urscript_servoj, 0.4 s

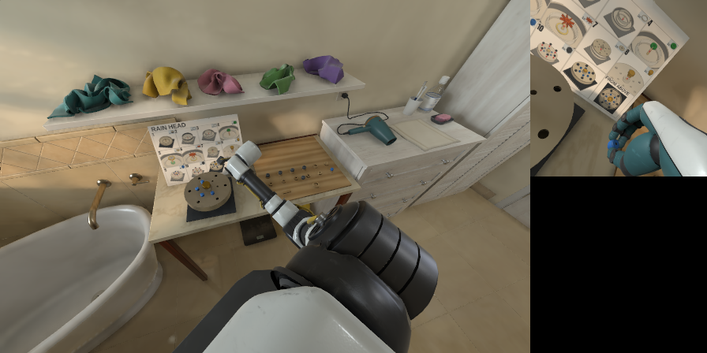R joints 15 22 93 3 -77 32, 507 -414 954, -1 0 -100, 85 -53 -1, 7, tips 16 36 124, 24 59 125, 6 56 125, -10 43 56, -22 42 51. Torso joints 458. Base. Head -47 48. Camera 45 -63 1558, 46 -49 -74, -73 -68 0
servoj([0.2661, 0.3847, 1.6304, 0.0471, -1.3469, 0.5595])
rq_move(238)
set_thumb([0.016, 0.036, 0.124])
set_index([0.024, 0.059, 0.125])
set_middle([0.006, 0.056, 0.125])
set_ring([-0.010, 0.043, 0.056])
set_little([-0.022, 0.042, 0.051])
set_torso([0.458])
set_base([0.000, 0.000, 0.0000])
set_head([-0.8203, 0.8372])

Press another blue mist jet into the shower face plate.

servoj([0.4186, 0.1945, 1.5119, 0.0223, -1.3056, 0.2584])
rq_move(255)
set_thumb([0.018, 0.053, 0.117])
set_index([0.022, 0.050, 0.122])
set_middle([0.005, 0.048, 0.121])
set_little([-0.021, 0.041, 0.051])
